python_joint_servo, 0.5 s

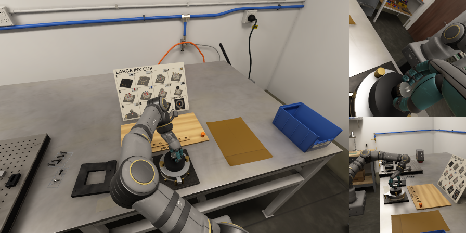R joints 125 -61 102 85 35 110 136, 415 26 107, 0 0 -100, -96 -29 0, 34, tips 13 17 104, 21 63 105, 5 64 105. Torso joints 580. Base. Camera 21 137 661, 73 -21 -65, -27 -96 0
arm.servo_j([2.176, -1.070, 1.772, 1.491, 0.613, 1.913, 2.366])
arm.gripper.move(0.034)
arm.move_thumb(0.013, 0.017, 0.104)
arm.move_index(0.021, 0.063, 0.105)
arm.move_middle(0.005, 0.064, 0.105)
torso.move(0.580)
base.move(0.000, 0.000, 0.000)

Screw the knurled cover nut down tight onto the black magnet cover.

arm.servo_j([1.913, -0.974, 1.754, 1.685, 0.367, 1.556, 1.911])
arm.gripper.move(0.036)
arm.move_thumb(0.013, 0.015, 0.104)
arm.move_index(0.021, 0.064, 0.105)
